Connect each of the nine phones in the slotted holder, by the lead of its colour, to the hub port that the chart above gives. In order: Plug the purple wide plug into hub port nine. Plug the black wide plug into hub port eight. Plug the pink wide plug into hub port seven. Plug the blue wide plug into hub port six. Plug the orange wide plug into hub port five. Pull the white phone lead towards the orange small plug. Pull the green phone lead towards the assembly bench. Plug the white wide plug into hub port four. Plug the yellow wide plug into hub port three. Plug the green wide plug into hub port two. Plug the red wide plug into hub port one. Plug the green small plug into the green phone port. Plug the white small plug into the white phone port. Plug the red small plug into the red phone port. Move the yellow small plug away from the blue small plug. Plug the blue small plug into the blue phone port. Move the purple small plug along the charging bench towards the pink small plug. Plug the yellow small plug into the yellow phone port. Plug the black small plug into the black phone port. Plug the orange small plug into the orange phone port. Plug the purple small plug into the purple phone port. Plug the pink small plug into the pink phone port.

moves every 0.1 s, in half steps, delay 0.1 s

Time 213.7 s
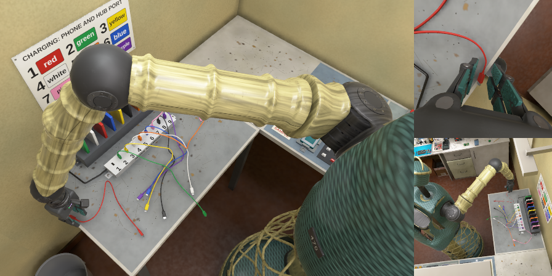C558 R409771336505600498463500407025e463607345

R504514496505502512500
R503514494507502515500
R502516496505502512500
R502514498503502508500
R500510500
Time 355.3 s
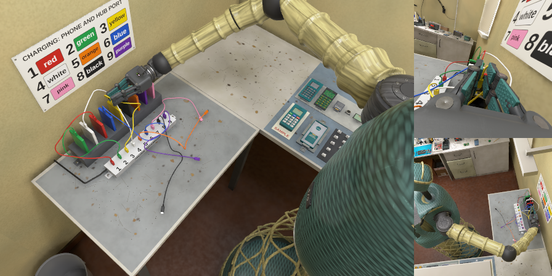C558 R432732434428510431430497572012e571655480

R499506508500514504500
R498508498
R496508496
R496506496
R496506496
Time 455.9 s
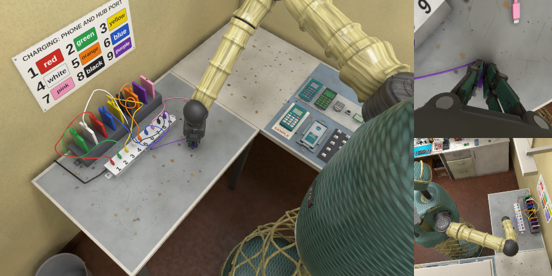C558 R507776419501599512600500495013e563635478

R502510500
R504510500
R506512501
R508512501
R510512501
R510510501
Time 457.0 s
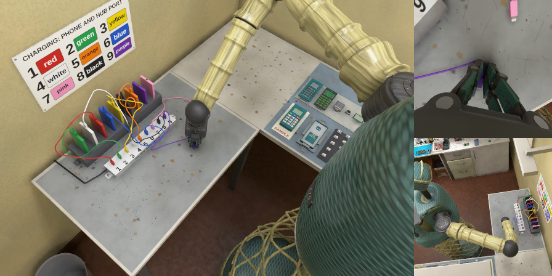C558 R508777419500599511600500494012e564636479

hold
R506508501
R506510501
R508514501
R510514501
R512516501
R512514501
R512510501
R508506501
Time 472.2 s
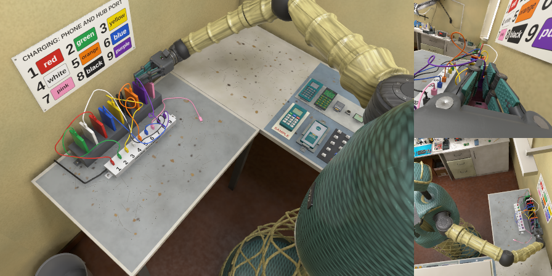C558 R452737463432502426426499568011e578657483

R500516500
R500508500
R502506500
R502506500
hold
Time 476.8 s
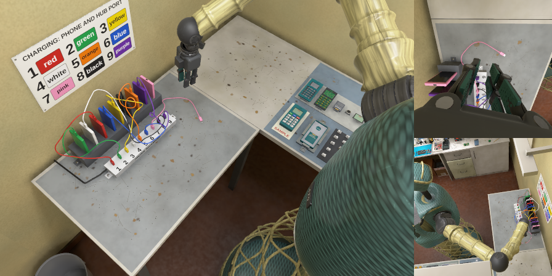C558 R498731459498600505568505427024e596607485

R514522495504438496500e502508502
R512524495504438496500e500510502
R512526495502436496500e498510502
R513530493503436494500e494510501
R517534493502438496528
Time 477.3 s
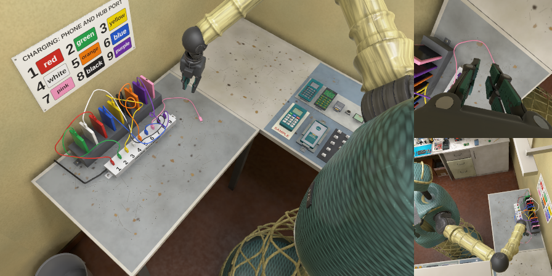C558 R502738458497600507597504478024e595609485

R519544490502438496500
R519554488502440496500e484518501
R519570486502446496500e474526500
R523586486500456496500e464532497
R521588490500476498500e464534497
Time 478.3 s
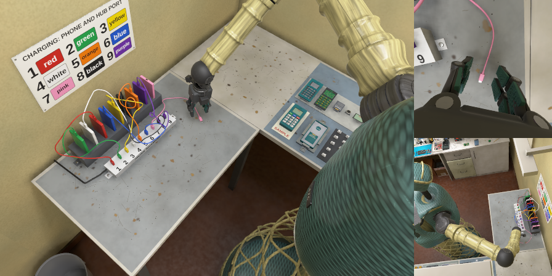C558 R510770454498600506592500539052e583621485

hold
hold
R500502498500500500471
R502504498
R504510498
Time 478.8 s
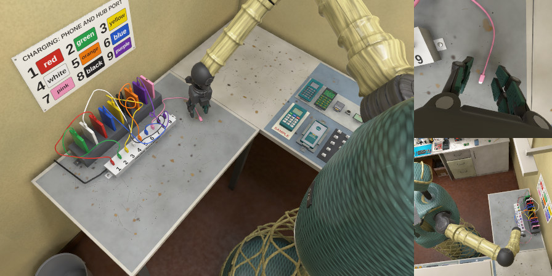C558 R510770454498600506592500539031e582621485

R506516499
R506522499500498500500
R504524500
R504522500
R502518498
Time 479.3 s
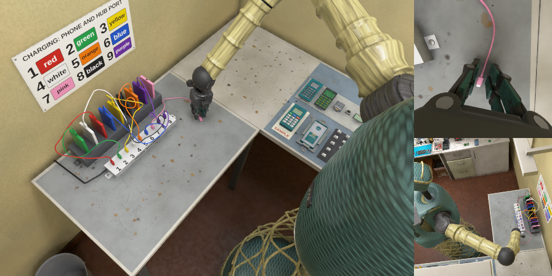C558 R512776454498600506592499540023e580624484

R500512498e502512502
R500508500e504510502
R498508498500500500490
R498510498502500500490
R498510498502500502490
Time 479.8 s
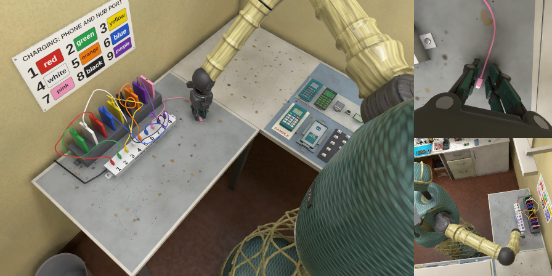C558 R511777454498600506592499540013e579625484

R502508500500500502496
hold
hold
R502508500502500500500
R502508502
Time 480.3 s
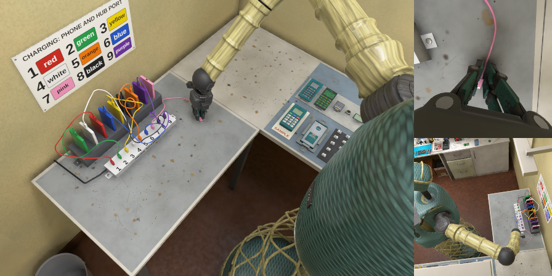C558 R511777454498600506591500540011e580625484

hold
hold
R502496502502500500494
R500482502502502500494
R494454501500504500494
R488428503498508500500e538468507
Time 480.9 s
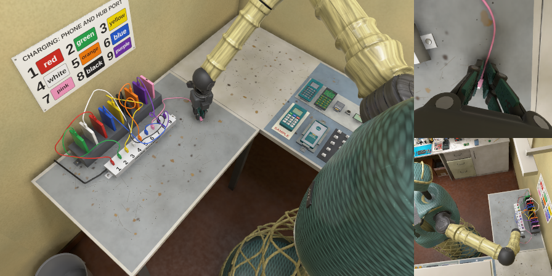C558 R511775455498600507592500539011e582622484

R481414506490524501500e551472511
R479414510480542498500e561480513
R479426512474550496500
R481440512472554494500
R483450511471556491500
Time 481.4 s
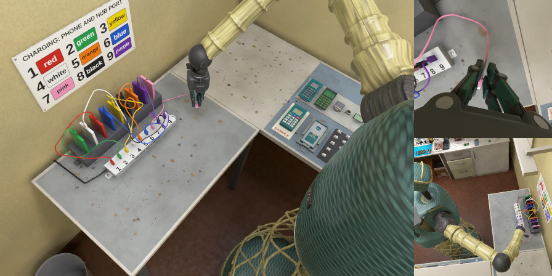C558 R506754457499600492600502508011e596618487

R483456509469556489500e535516509
R487464507469556487500
R487468507469556483500
R485470507470554479500
R482470504470552479500
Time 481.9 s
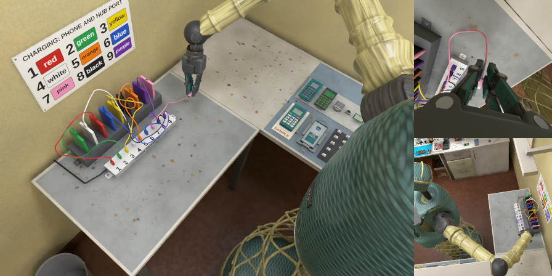C558 R502743460500594465589484457011e601621489

R480474500472550477500
R482476500472550473500
R480476502472550471500e488512499
R478478502472550471500e488514499
R476480500473550469500e484512499
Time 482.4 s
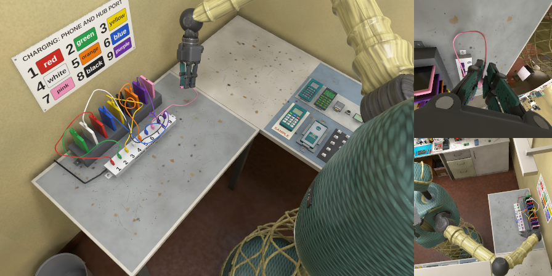C558 R497736461498581442553451430011e598623488

R476482500473548467500
R474484500473546467500
R472486500473546467500
R474488500471546467500
R474488502471546467500
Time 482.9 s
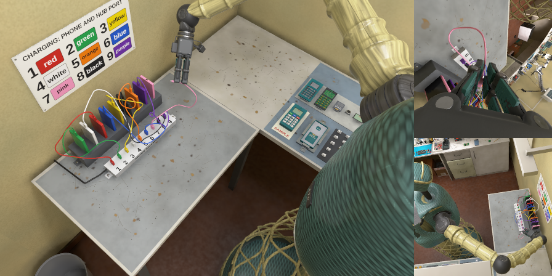C558 R490732461490565425501424435011e593626488

R474488502471546465500
R472490502471544465500
R470492499469542467500
R472492502467542467500
R472490504465542467500
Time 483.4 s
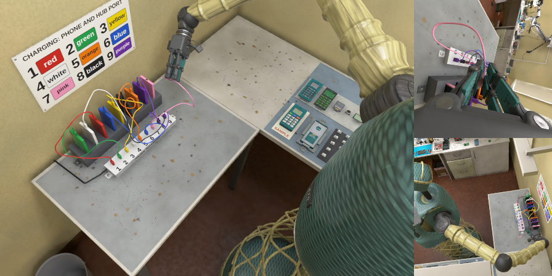C558 R482729462475547415453418468011e589629487

R474492504463540467500e502526502
R473492506461538466500
R473492508459536466500
R471492507457534464500
R473494508455532464500
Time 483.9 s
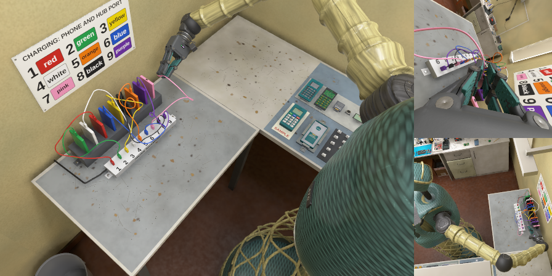C558 R474727464456527414425436518011e588635487

R471494507455528464500
R469496509455526464500
R465498513453524464500
R463502513455520466500
R461512513466512471500
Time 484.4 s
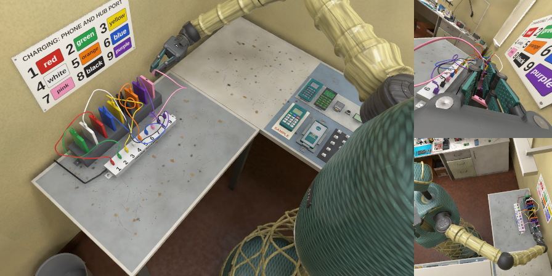C558 R465726468441508419420481557011e582640485

R463524509478506478500
R478528504489504489500
R490526499
R498516498
hold
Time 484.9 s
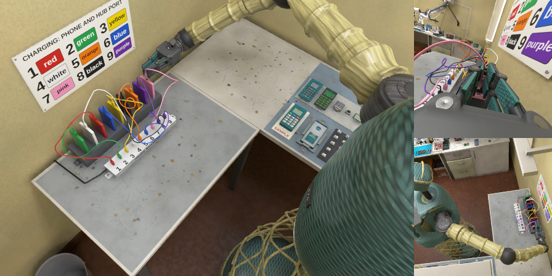C558 R459733470438504421421500562011e574646483

hold
hold
hold
hold
R500502504500500500507
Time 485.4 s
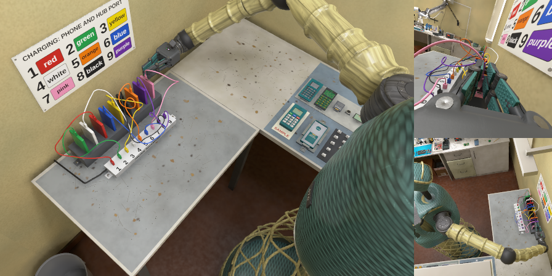C558 R459733470438504421421500562011e574646483

R499506510
R497508506
R496506498
R496504496
R496506496
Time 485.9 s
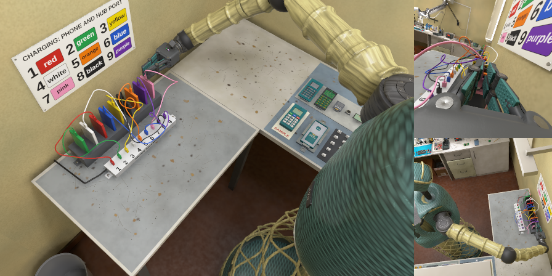C558 R458735471438504421421500562011e573648482

R497508494
R497508494
R498508496502500496500
R504508502507500495500
R506508505509500493500
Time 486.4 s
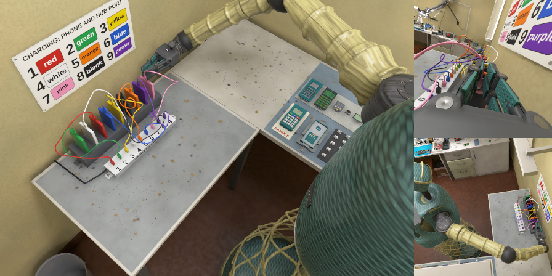C558 R458735471438506422421500562011e573647482

R504506502509500493500
hold
R506506505
hold
hold
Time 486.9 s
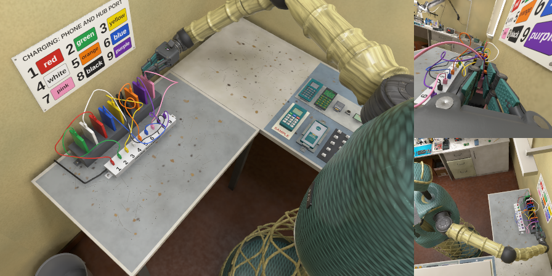C558 R458735471438509422421500562011e573646482

hold
R502506500502500496490
R500506498
R502508498502500498500
R502508498
R500514498
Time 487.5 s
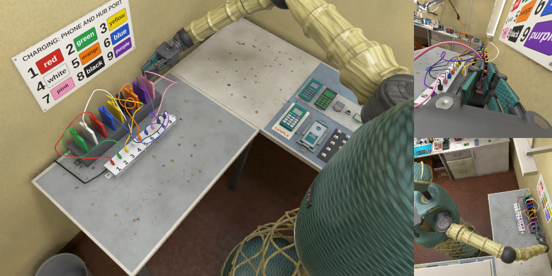C558 R458735471438510422422500562011e573645482

R500520498
R500526498
R502528500
R502528500
R502524500
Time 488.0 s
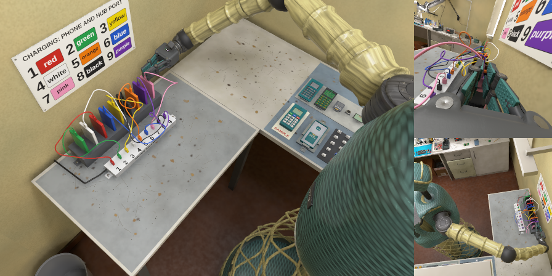C558 R458736471438508422421500562011e572647481

R502516500
R502510498
R502508498
hold
R504508500
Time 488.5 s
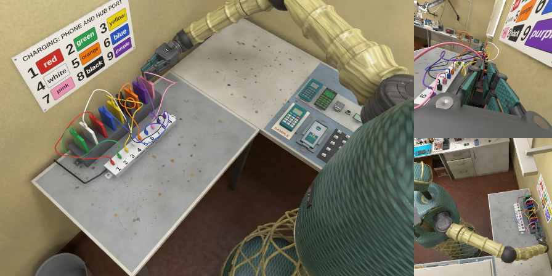C558 R458736471438509422422500562011e572646482

hold
hold
R504508500
hold
R504512500
R504518500
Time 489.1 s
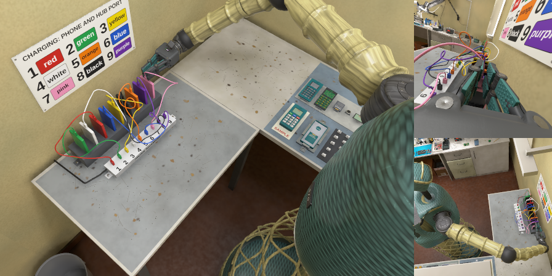C558 R458736471438509422422500562011e572647482

R504524500
R504528500
R502530500
R502528500
R500516498
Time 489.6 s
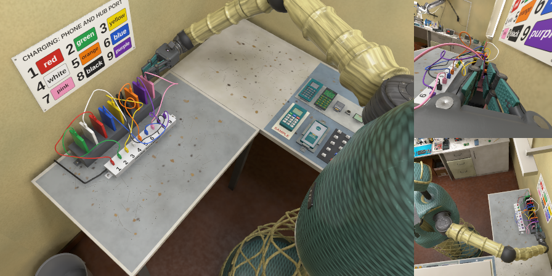C558 R458737471438508422422500562011e572648481

R500506498
R502504498
hold
hold
hold
R506504503502500498507
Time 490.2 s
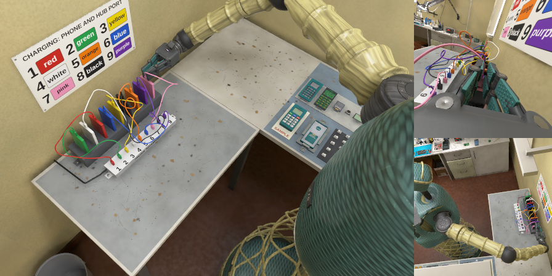C558 R458737471438510422422500562011e572646482

R507504507
R508504505
R506504505500500498490
R504504502
R502504500
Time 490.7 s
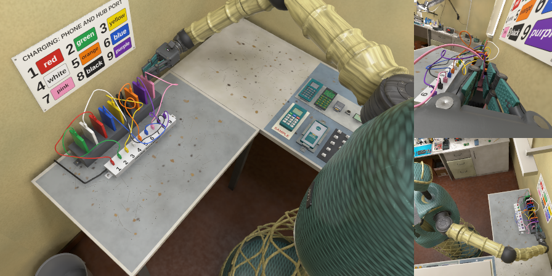C558 R458737472438509422422500562011e573647482

hold
R502506500
R504510500
R502514500
R502520498
R502524498
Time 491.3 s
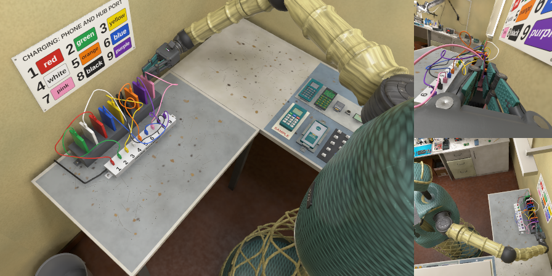C558 R458737472438509422422500562011e572647482

R502526500
R504524500505498494500
R504518500
R504510500
R504508500
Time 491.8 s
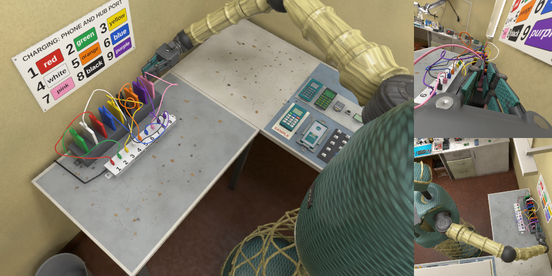C558 R458737471439508422421500562011e572647482

hold
hold
R504508500502500498513
hold
hold
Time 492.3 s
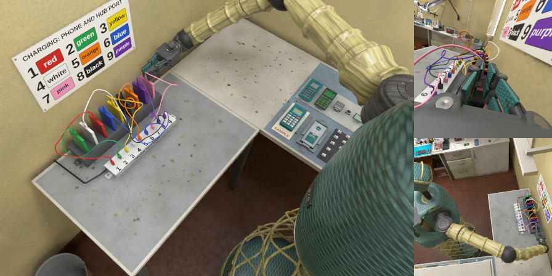C558 R459738472438510422421500562024e572647482

R498498496
R502498500
R509498511
R518486524
R527468535
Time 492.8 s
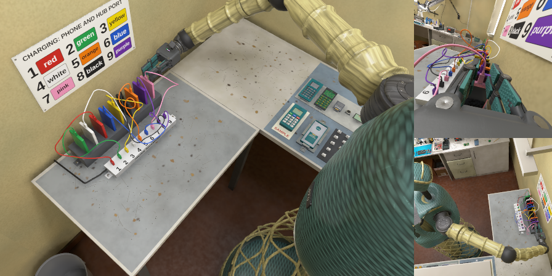C558 R460737473439510422421500562024e574646482

R529440533
R520410520
R526394502e568438522
R543400486
R567416472500500500540
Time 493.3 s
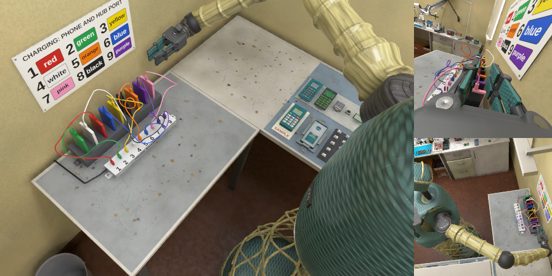C558 R467717479438511422422500562024e591632488

R580440453500498500540
R579462443500498500540
R569478446500498500540
R554490457500498500540
R537496471500498500534
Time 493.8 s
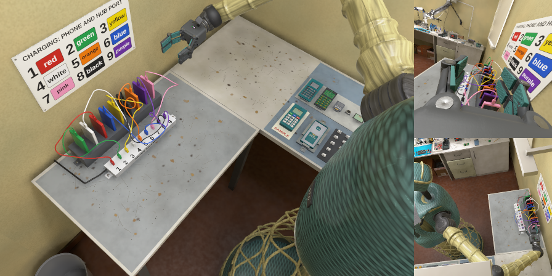C558 R487704466438511422422500562081e618626491

R520498484
R507500493
hold
R500500498
hold
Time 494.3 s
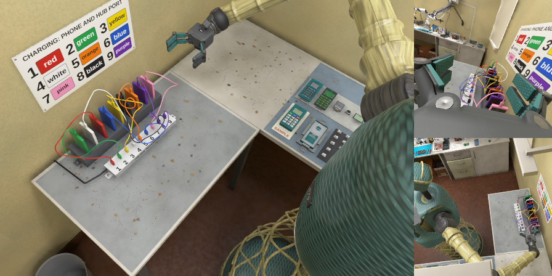C558 R490704464439511422421500562112e621627491

hold
R498500498
hold
hold
hold
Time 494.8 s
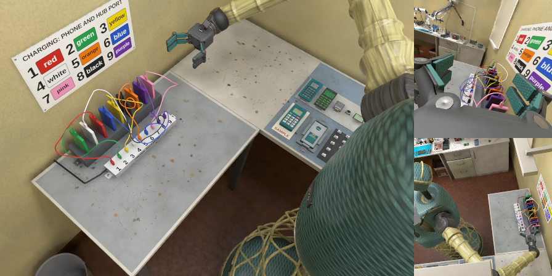C558 R490704464439511422421500562112e621627491

hold
hold
hold
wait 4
R502498498
hold
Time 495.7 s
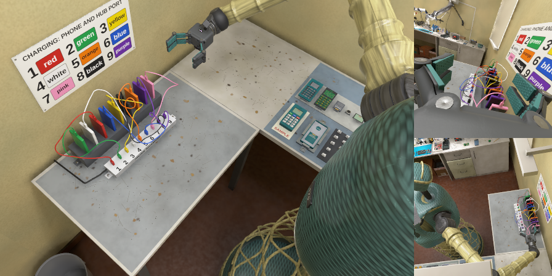C558 R490704464439511422421500562112e621627491

hold
R498498498
hold
hold
hold
hold
R500500498
done
